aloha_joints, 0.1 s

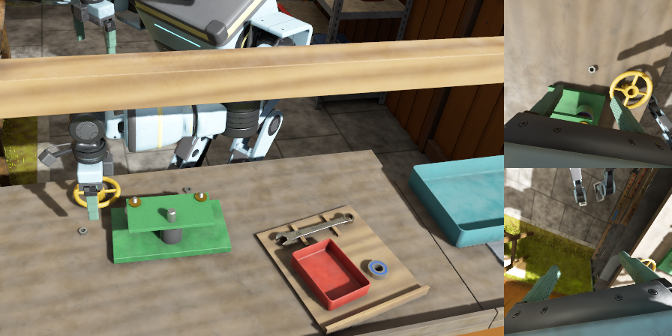R joints 124 28 -59 120 -65 115 -81, 347 -112 1124, 0 0 -100, 0 100 0, 110. L joints 124 28 -94 67 -85 91 -2, 631 210 973, 1 0 -100, -65 -76 -1, 87. Torso joints 405. Base. Camera 1189 995 1848, -64 -44 -63, -62 78 10
[2.157, 0.483, -1.641, 1.164, -1.478, 1.587, -0.033, 0.79, 2.165, 0.489, -1.035, 2.095, -1.140, 2.009, -1.407, 1.00, 0.405, 0.000, 0.000, 0.000]

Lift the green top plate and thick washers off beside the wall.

[2.200, 0.671, -1.623, 1.396, -1.458, 1.626, 0.031, 1.00, 2.165, 0.489, -1.035, 2.095, -1.140, 2.009, -1.406, 1.00, 0.404, 0.000, 0.000, 0.000]
